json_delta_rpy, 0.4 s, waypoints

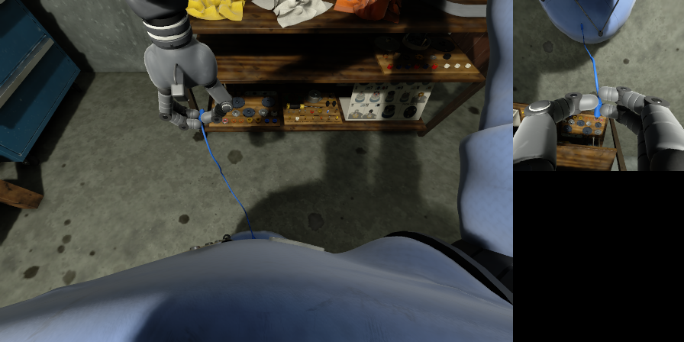R 422 122 601, 0 1 -100, -9 100 1, 0, tips 0 -12 159, 15 8 160, -15 13 161. Base. Head 0 62. Camera 118 -2 939, 47 0 -88, 0 -100 0

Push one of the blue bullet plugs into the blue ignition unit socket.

{"arm": {"position": {"x": 0.1, "y": -0.3, "z": 12.2}, "thumb": {"thumb_x": 0.0, "thumb_y": 5.4, "thumb_z": -3.3}, "index": {"index_x": 0.0, "index_y": -2.8, "index_z": -1.6}, "middle": {"middle_x": 0.0, "middle_y": -7.1, "middle_z": -3.3}}}
